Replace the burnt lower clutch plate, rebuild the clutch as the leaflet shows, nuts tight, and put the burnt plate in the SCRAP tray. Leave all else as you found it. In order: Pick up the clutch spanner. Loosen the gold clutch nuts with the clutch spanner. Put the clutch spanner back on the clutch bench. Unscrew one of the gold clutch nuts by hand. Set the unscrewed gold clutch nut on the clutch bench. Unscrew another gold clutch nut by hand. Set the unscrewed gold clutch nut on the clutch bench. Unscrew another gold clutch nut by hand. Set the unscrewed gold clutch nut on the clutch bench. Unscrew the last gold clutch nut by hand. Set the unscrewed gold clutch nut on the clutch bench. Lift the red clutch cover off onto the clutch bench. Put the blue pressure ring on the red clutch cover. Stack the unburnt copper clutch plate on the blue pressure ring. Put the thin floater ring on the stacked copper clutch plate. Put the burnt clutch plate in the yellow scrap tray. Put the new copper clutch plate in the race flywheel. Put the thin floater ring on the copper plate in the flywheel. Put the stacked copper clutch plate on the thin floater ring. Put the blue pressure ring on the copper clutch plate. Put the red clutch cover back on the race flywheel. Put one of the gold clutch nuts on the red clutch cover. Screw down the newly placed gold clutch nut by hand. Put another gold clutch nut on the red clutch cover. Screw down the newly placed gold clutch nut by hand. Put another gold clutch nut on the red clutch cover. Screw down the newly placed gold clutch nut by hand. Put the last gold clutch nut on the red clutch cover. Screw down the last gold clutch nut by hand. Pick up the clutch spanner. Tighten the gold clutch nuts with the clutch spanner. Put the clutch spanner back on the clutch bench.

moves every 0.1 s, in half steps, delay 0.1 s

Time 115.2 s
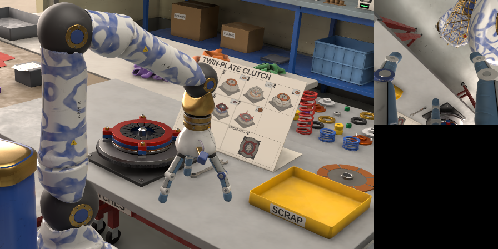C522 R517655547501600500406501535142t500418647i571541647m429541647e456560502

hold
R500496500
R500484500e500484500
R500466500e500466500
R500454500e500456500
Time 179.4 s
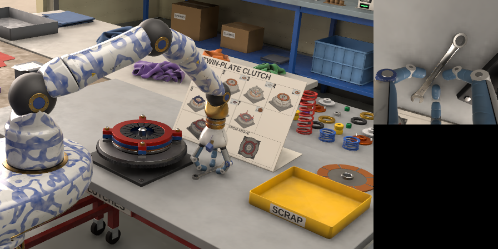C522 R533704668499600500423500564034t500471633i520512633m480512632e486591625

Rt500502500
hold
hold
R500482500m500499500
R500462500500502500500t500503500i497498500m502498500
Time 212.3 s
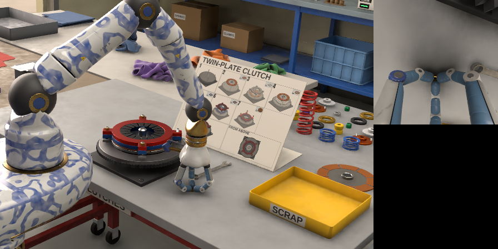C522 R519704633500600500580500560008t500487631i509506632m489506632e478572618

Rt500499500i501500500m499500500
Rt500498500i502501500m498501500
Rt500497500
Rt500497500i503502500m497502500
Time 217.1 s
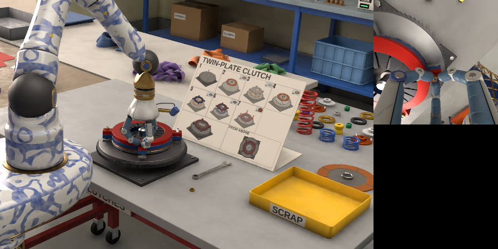C522 R480678652500600499445499417010t500487633i511507633m489507633e426556638

Rt500503498i497498497m504497496
Rt500505498i495498496m506497496
R500500500500492500500t500504498
R500500500500450500500m505497497
R500500500501406502500i496497497
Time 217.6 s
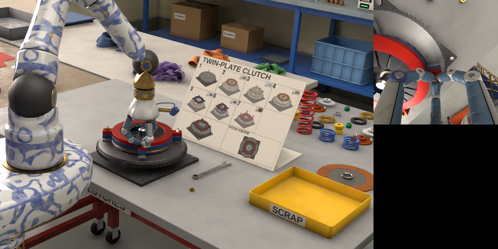C522 R480678652500600499450500413008t500488632i510506632m490506632e426556638

R500500500501382502500
R500500500501376502500i495496496m506497496
R499500498501376502500t500504498i494496496
R500500500501376502500m507496496
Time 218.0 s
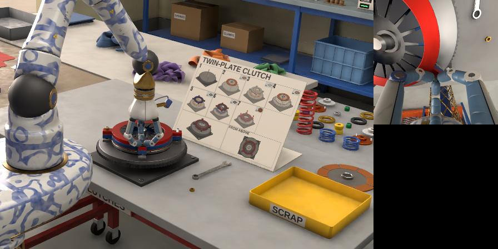C522 R480678652500600499532499405008t500488632i511506632m490506632e432553633

R500500500501378502500
R500500500501378502500
R499500498501378502500
R499500498501376502500
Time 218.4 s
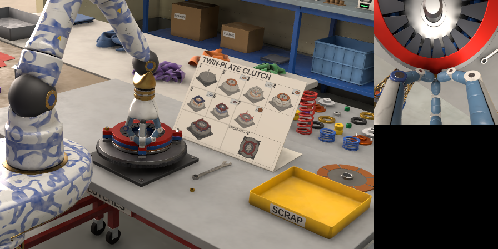C522 R480678652500600500594500465008t500488632i511506632m490506632e438551627

R499502498501376502500
R499502498501378502500
R497502500500378500500
R497502500500378500500
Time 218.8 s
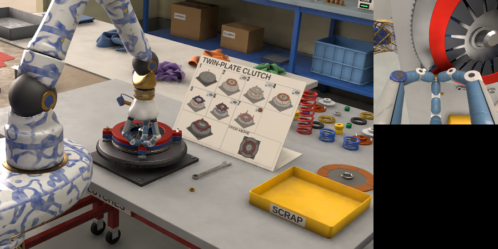C522 R480678652500600500585500552008t500488632i511506632m490506633e443549622

R497502500501378502500
R499502498500378503500
R499502498498376501500
R499502498500378500500
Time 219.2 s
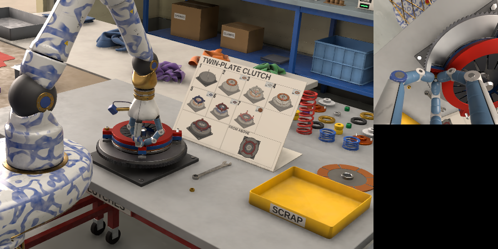C522 R480678652500600500513500599008t500488632i510506632m490506633e448549617

R499502498501378502500
R499502498500378503500e521504484
R499502498498378501500
R499502498500376500500
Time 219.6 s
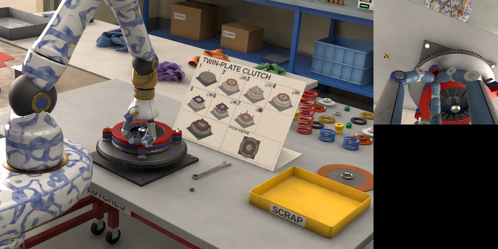C522 R480678652500600500430500572008t500488632i510506632m490506633e453549613

R499502498501376502500
R499502498501378502500
R499502498501378502500
R499504498500378500500t500503498i496497497m505497496
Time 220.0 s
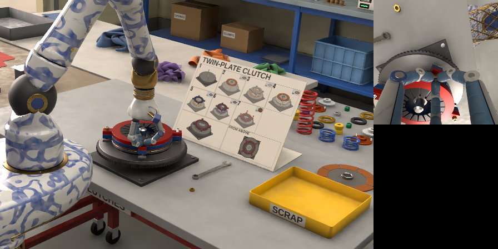C522 R480678652500600500401500490008t500488632i510506632m490506633e458550608

R499504498500378500500t500501499i498499499m502499499
R499502498500386500500t500499500i500501500m499500500
R499502498500426503500t500499500i501501500m499501500
Rt500498500i502501500m498501500
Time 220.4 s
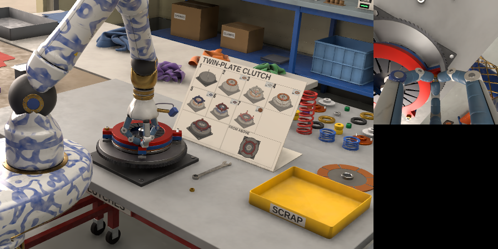C522 R480678652501600500441500420010t500486632i511507632m489506633e464552603

R500502500500496500500t500498500i502501500m498502500
R500502500t500494500i505503500m494504500
Rt500494500i505503500
Rt500496500
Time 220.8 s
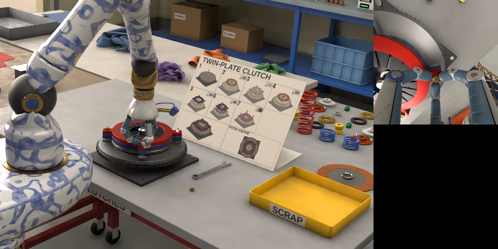C522 R480679652500600500445500416019t500482632i514509632m485508633e465553602

hold
hold
R502500499500550500500
R503500500500600500500
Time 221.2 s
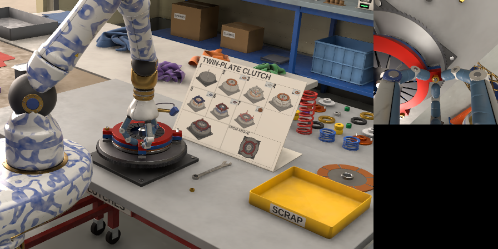C522 R480679652500600500442500418025t500479632i517510632m482510633e465553602

R501498502500622500500
R501498502500624500500
R503500500499624498500
R503500500499622498500
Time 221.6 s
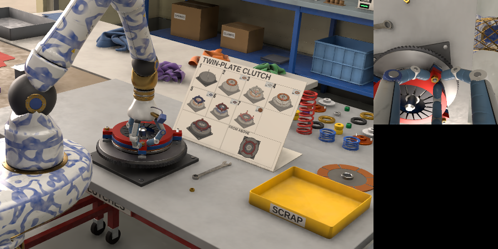C522 R479679652500600500400500493026t500479632i517510632m483516633e460551607

R503500503499622498500m499492499
R505500503500624500500m497490499
R507498502500624500500
R500498500498624501500m499499500
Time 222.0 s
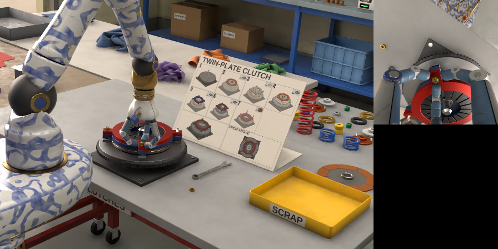C522 R480679652500600500432500573024t500479632i517510632m483510632e454550612

R500500500497622500500
R500500500499622498500
R500500500499624498500
R499500498499622498500
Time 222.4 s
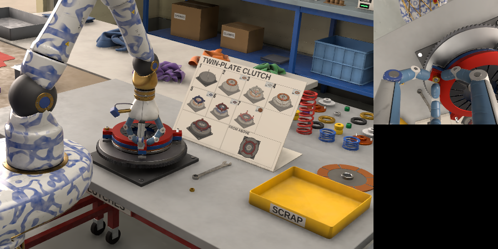C522 R480678652500600500515500599024t500479632i517510632m483510632e449549616

R500500500500622500500
R500500500500622500500
R500500500499622498500
R500500500499622498500
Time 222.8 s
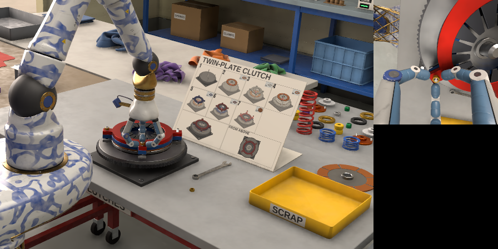C522 R480678652500600500587500550024t500479632i517510632m482510632e444549621

R500498500499622498500
R500498500500624500500
R500500500500622500500e470508529
R499500498499622498500
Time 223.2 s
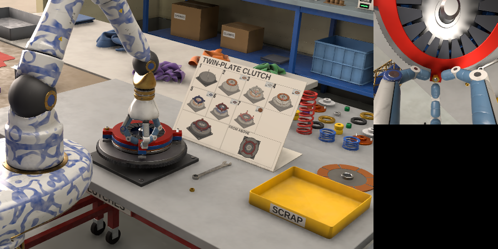C522 R480678652500600500593500463024t500479632i517510632m482510632e439550625

R500500500499622498500
R500500500499622498500t500502500i498499500m502499500
R500500500499622498500t500505500i496498500m504498500
R498500501499622498500
